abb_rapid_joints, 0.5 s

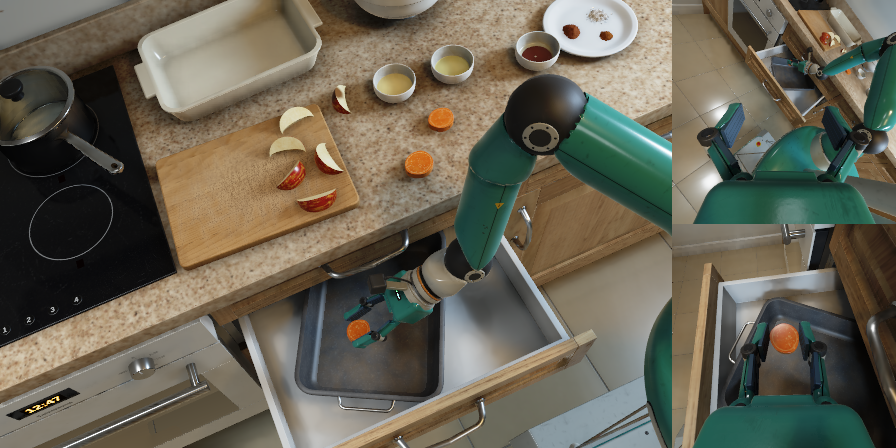R joints 40 44 118 152 43 -14, 538 -433 787, 81 -9 -58, -11 -99 0, 38. L joints -7 -30 141 44 42 125, 311 92 1165, 47 -74 -49, -62 -67 41, 96. Torso joints 529. Camera 593 -57 1802, -8 -49 -87, -92 38 -13
T_ROB_R: MoveAbsJ [40.4,44.1,118.0,152.5,42.7,-13.8], vmax, fine, tool0;
T_ROB_R: g_MoveTo 38.0;
T_ROB_L: MoveAbsJ [-6.9,-30.0,140.8,44.0,41.8,124.9], vmax, fine, tool0;
T_ROB_L: g_MoveTo 96.0;
Set_torso [529.5];

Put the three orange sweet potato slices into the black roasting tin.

T_ROB_R: MoveAbsJ [42.8,63.8,97.7,149.5,42.9,-12.6], vmax, fine, tool0;
T_ROB_R: g_MoveTo 33.3;
T_ROB_L: MoveAbsJ [-6.9,-30.0,140.8,44.0,41.8,124.8], vmax, fine, tool0;
